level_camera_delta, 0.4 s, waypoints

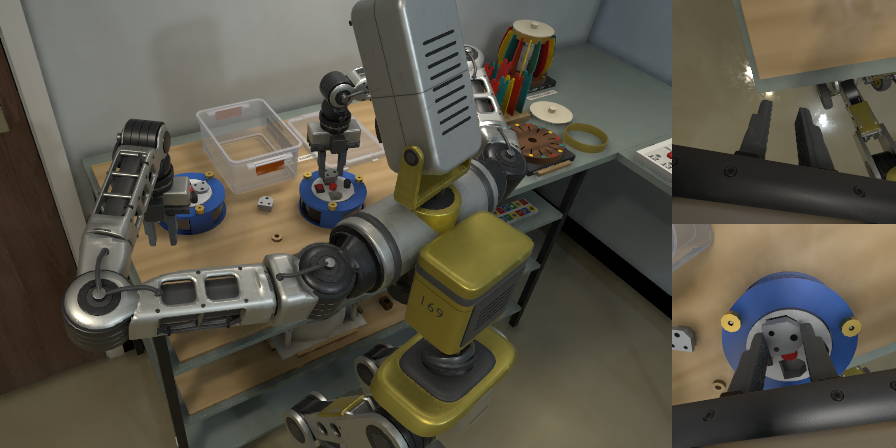R 44 784 1067, 0 100 0, 97 0 26, 33. L -260 717 744, 0 100 0, 99 0 13, 25. Base. Camera 1705, 5 66 75, 100 -7 0

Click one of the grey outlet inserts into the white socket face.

R500510500500500500490 B500500500
